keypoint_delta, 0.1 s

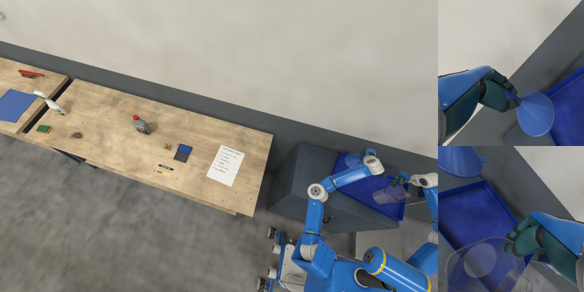R 1114 1243 336, -11 94 -32, 30 33 89, 0, tips 16 38 124, 21 52 126, 4 52 126. L 921 1175 494, 11 97 20, -46 23 -86, 10, tips 14 -35 125, 21 -60 125, 4 -59 125. Base. Camera 1477, 0 90 44, 100 0 0

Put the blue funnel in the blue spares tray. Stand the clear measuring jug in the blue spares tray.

R515527518500500501501499501t500514495i499493497m500495498 L535540477504497508495502491t502488496i499508497m500503499 B500500500
